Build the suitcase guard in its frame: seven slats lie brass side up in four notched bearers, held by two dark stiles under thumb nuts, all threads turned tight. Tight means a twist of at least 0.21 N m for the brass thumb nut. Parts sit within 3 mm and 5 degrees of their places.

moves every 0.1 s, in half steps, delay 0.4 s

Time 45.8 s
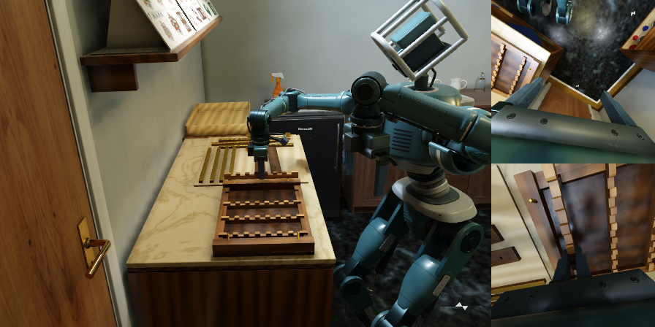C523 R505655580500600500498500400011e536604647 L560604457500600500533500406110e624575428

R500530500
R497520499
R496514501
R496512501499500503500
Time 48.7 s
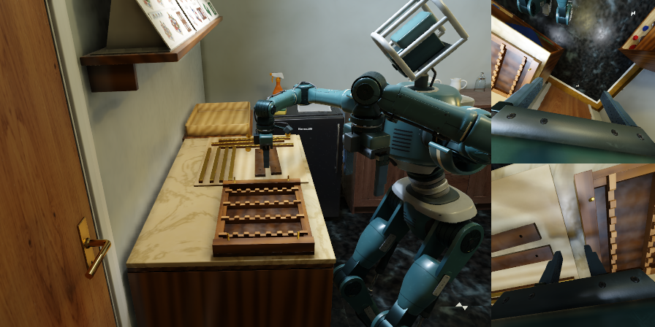C523 R511653607499600499499499400042e553602667 L560604458500600500533500406110e624575428

R523500605
R523500605
R524500603
R524500603e566494514
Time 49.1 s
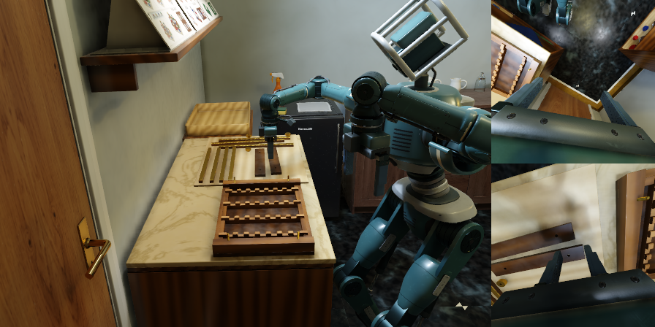C523 R516653629500600499499499400042e570599678 L560604457500600500533500406110e624575428

R524500603503500501500
R523500605
R523502605
R524502603500502500500
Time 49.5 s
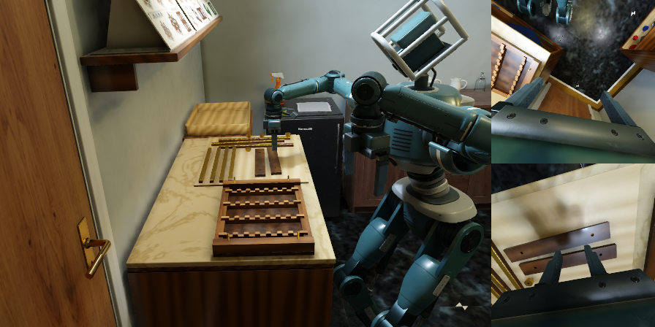C523 R521653649500600498499498400042e587595683 L560604458500600500534500406110e624575428

R524500603
R523500605
R523500602e514504500
R522506596
